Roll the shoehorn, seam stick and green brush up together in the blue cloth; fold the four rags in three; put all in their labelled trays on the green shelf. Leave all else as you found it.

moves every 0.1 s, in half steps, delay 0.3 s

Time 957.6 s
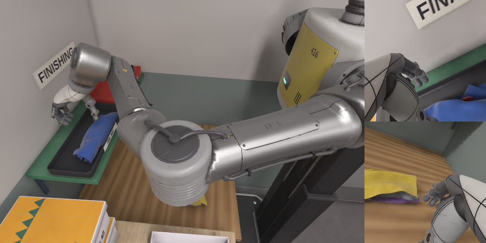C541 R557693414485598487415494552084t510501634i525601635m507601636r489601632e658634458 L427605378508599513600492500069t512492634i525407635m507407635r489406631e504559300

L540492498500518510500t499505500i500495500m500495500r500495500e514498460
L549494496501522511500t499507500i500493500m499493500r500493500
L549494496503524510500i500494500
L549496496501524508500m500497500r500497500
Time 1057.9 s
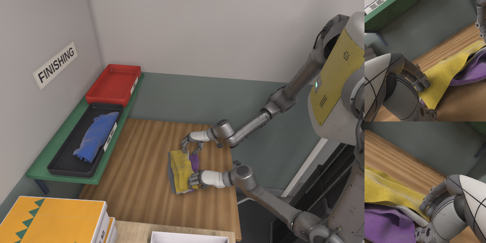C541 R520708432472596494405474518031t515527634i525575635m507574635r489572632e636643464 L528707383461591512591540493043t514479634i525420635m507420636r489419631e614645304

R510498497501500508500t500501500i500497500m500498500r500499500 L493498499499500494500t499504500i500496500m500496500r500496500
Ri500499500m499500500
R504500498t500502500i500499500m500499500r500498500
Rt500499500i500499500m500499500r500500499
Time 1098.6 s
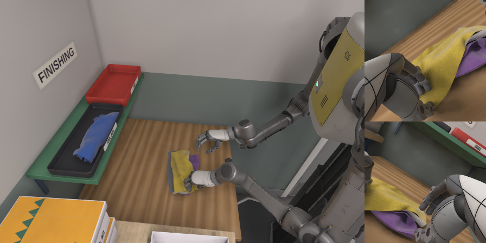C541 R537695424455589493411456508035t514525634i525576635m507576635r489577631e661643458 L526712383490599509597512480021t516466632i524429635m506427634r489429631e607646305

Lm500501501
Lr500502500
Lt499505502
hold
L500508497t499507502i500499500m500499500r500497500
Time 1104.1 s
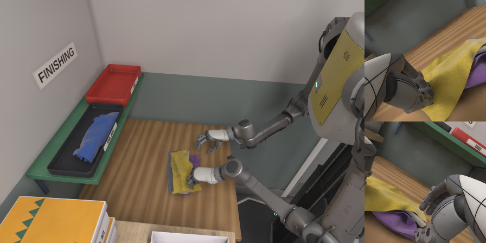C541 R537695424456589493411456508035t514525634i525576635m507576635r489577631e660644458 L524705384477597509596524486000t518453634i525443636m507445635r488445631e610646305

hold
Lt500496499i500504499
hold
hold
Lt500497499i499503499
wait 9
R498494509500504497500t500499500i500501500m500501500r500501500 L512498501499500494500t500497499i500502499m500500499r500499500
R495492516498506496500t500498500 L520498503500500487500t500499499i500501499
R495490519498508493500t500498500i500502500m500502500r500502500 L525498504500502484500t499503500i500497500m500496500r500496500
R495490519498508493500i500501500r500501500 L525500504498502483500t500502500i499499499m500498500r500498500
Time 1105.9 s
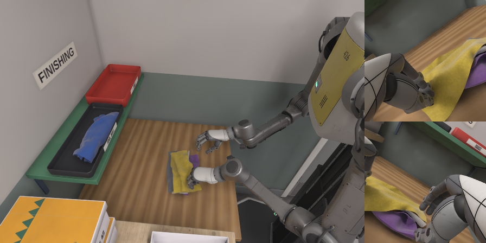C541 R537695424456589493410456508035t514525634i525576635m507576635r489577631e660644458 L524705384477597509596524486000t518455635i525444636m507445636r488445631e610646305

R495490519499508494500t500498500i500502500m500502500r500502500 L522500505498500483500t499504500i500497499m500495500r500496500
R495490519499508494500r500501500 L519500505498500483500t500502500i500499500m500498500r500498500
R495490519498508493500t500497500i500503500m500503500r500503500 L515500504498502483500t499504500i500495500m500495500r500495500
R494490518498508493500t500499500i500501500m500501500r500501500 L512500501498502483500t500502500i500498500m500498500r500498500
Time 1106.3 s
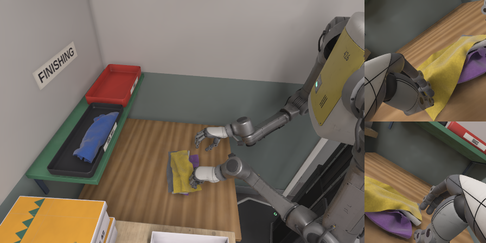C541 R536693428459591494409460513038t514524634i525578635m507578635r489579631e658643461 L529706384487599508598514485000t517457634i525442635m507443635r488442631e610646305

R492490519499508494500t500497500i500503500m500502500r500503500 L507500501498502483500t499505500i500495500m500495500r500495500
R494490521499508494500t500499500i500501500r500501500 L506502499498500486500t499507500i500493500m500493500r500493500
R495490519498508493500t499497500i500503500m500503500r500503500 L503506500499500492500t498510500i500490500m500490500r500490500
R496490518499508494500 L503510500t498511500i500489501m500490501r500490500
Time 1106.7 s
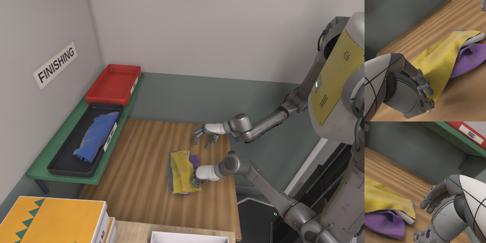C541 R535692432462592494408464518043t514522634i525580635m507581635r489581631e656642464 L532706385497600507599504484005t517460634i525439635m507439635r488438631e609646306

R497492510501506496500 L501516498t498510500i500489501m500490501r500490500
L501520498i500493500m500493500
R501498498500500500500 L500518500
L501512498
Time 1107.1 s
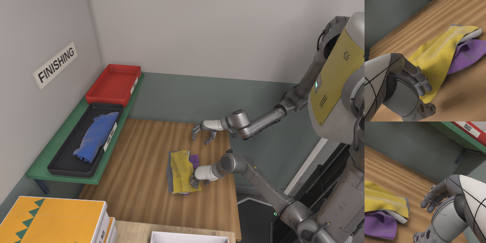C541 R533690437467594495408469524049t513519634i525583635m507583635r489584631e654642466 L534708386506600506599495484026t515471634i525428635m507428635r488427631e607646307

L503506500e488498493
L504502498e481498488
L507502498
L510502497m499500501
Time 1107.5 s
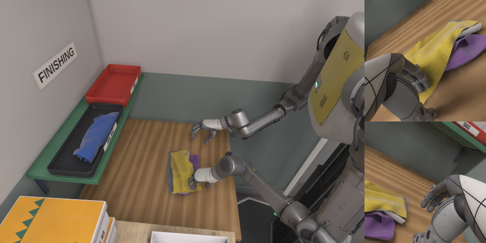C541 R533690437467594496408469525050t513518634i525584635m507584635r489584631e653642466 L533711385506600506599495484039t514477634i525421635m507421635r488421631e607646308

L514502498
L517502498
L520502498
L522502497
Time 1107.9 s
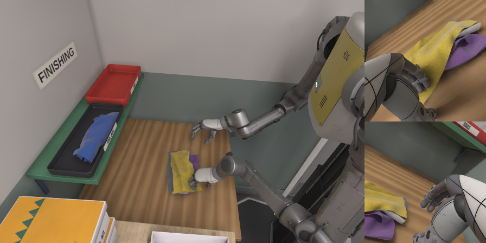C541 R533690437467594496408469525050t513518634i525584635m507584635r489584631e653642466 L534711385505600506599496484039t514477634i525421635m507421635r488421631e606646306

L524502496
L527502495
L528502497m501500501
L531502496
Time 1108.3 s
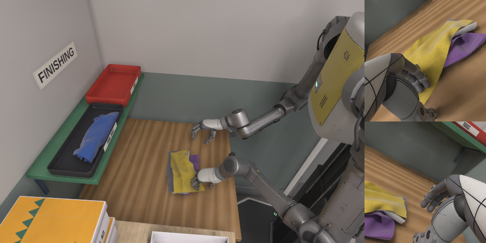C541 R533690437467594496408469525050t513518634i525584635m507584635r489584631e653642466 L537711385505600506599496484040t514477634i525421635m506421635r488421631e608646306

L531504496m501501500
L534504496m500501500e513498490
L537504496e504496482
L538502494e508496483
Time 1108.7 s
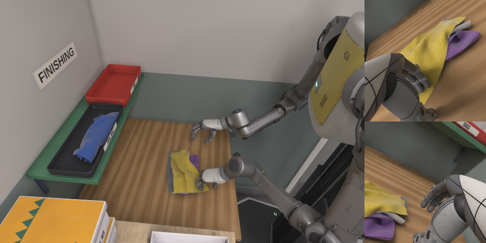C541 R533690437467594496408469525050t513518634i525584635m507584635r489584631e653642466 L542711385505600506599496484040t514477634i525421635m507421636r488421631e613646305

L539502495
L538502494
L525502497
hold
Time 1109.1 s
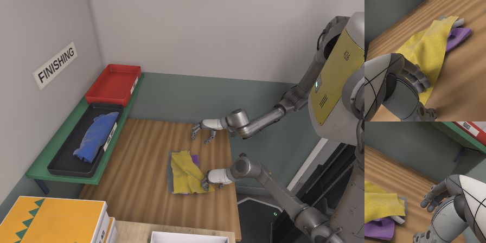C541 R533690437467594496408469525050t513518634i525584635m507584635r489584631e653642466 L549711384505600506599496484039t514477634i525421635m507421635r488421631e615645302

L504504498
Lm499500500
hold
hold
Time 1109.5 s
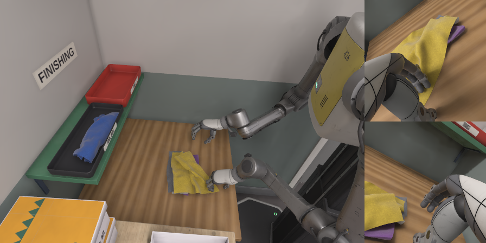C541 R533690437467594496408469525050t513518634i525584635m507584635r489584631e653642466 L554711384505600507599496484039t514477634i525421635m507422635r488421631e619644301

R494504488504498508500t500501500i500499500m500499500r500499500 Lm500499501
R486512479506496515500t500502500i500498500m500498500r500498500 L502502497
R484514475506494518500t500504500m500499500e503510461
R484514475507494521500t501508499i500496500m500498500r500497500e504510460 Lm500499501
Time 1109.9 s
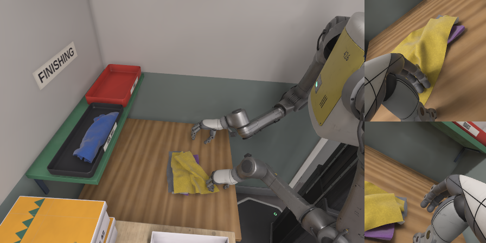C541 R533690437467594496408469525050t513518634i525584635m507584635r489584631e653642466 L554711384505600507599496484039t514477634i525421635m506422635r488421631e619644301

R486516479507494521500t500501500i500499500m500499500e506510454
R488518483506494518500t500503500i500497500m500498500r500497500e504510452
R488516486506494518500t500499500r500499500e499506466
R491518488506496518500t500501500r500499500 Lm500498501
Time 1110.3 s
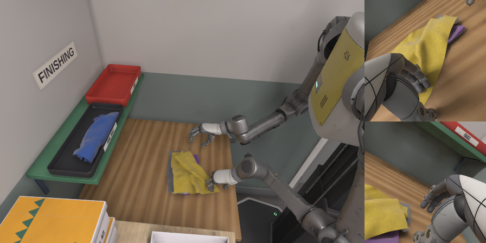C541 R529692433456590499412457520043t514523634i525581635m507582635r489582631e654644459 L554711384505600507599496484039t514477634i525421635m506422635r488421631e619644301

R493520492503496512500t500506499i500497499m500498499r500499500
R492520497501496508500t500500501i500499500m500498500
R492518497501498506500t500501500i500498500m500499500r500499500
R494520498501500506500t500497500i500500501r500499500 Lm500498502
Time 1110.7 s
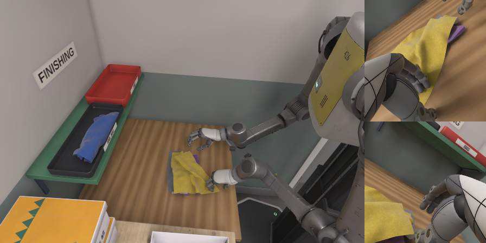C541 R526696430447585501417447515040t514524634i525579635m507580635r489580631e654646452 L554711384505600507599496484039t514477634i525421635m506422635r488421631e619644301

R494520498499500504500m500499500
R493518499499500504500t500499500m500498500r500499500
R492516497499500504500
R494516498500500503500 Lm500497501
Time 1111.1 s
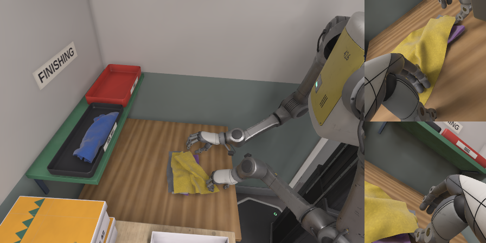C541 R524701429441581502420441513036t514525634i525576635m507579635r489578631e648645457 L554711384505600507599496484039t514477634i525421635m506422635r488421631e619644301

R492514497500500503500
R492512497
R491508495
R489506494
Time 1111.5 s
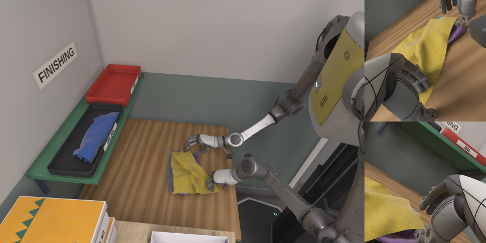C541 R523704429439579501422439514036t514524634i525577636m507577635r489577631e643644460 L554711384505600507599496484039t514477634i525421635m506422636r488421631e619644301

R489502494
R490500497 Lm501497501
R490498497 Lm501496501
R490496497
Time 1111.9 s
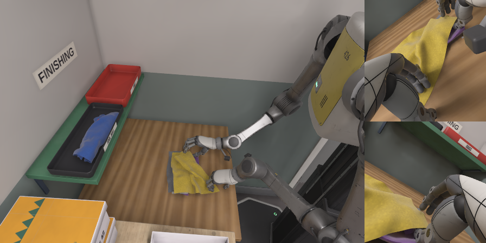C541 R520707428438578502423438514036t514524634i525577636m507577635r489577631e639644460 L554711384505600507599496484039t514477634i525421635m506422635r488421631e619644301

R492496497
Rt500501500i500499499r500499500
R500496497502500501500 Lm500496501
R501494498502500504500i500499500m500499500
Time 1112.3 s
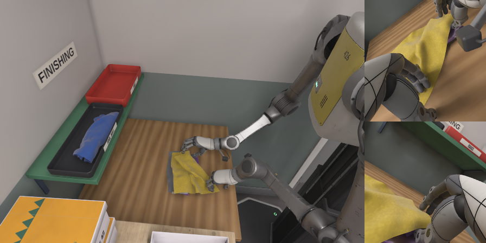C541 R518707428438578501422438514036t514524634i525577636m507577635r489577631e637644459 L554711384505600507599496484039t514477634i525421635m507421635r488421631e619644301

R501492498501500506500t500503500i500498500r500496500
R501492498501500506500t500501500i500499500r500499500 Lm499497502
R502490497499500504500t500503500i500499500m500499500r500497500
R502488497499500504500t500500501m500499500r500501500
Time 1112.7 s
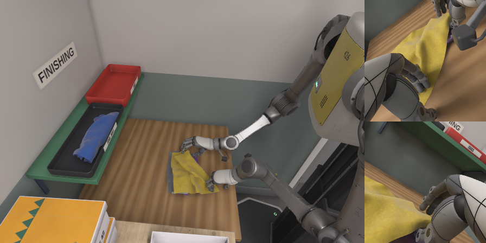C541 R517706427437578502423437513035t514525634i525576635m507577635r489577631e637644459 L554711384505600506599496484040t514477634i525421635m507421635r488421631e619644301

R504486498501500506500t500503500i500498500r500498500
R504484498t500499500i500501500r500501500
R501488498500500503500i500501500r500501500
Ri500501500 Lm500496501
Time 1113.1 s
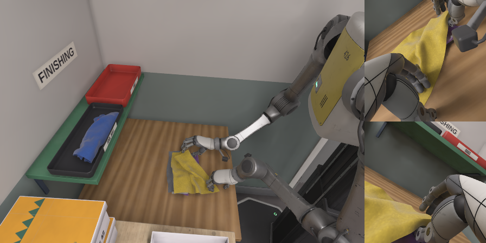C541 R517704427434575502425435514032t515527634i525574635m507575635r489574631e637644459 L554711384505600507599496484039t514477634i525421635m506422635r488421631e619644301

hold
R501500498
hold
hold
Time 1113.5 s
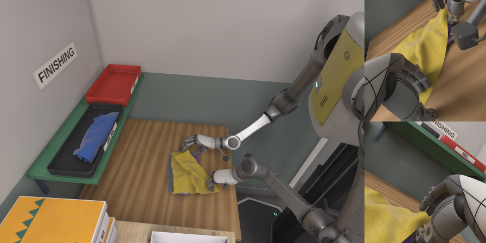C541 R517702427433574502427433513032t515527634i525575635m507575635r489575631e637644460 L554711384505600507599496484039t514477634i525421635m506421635r488421631e619644301

Lm501496502
R502498497
hold
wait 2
R500500500500500503500t500503500i500497500m500497500r500498500
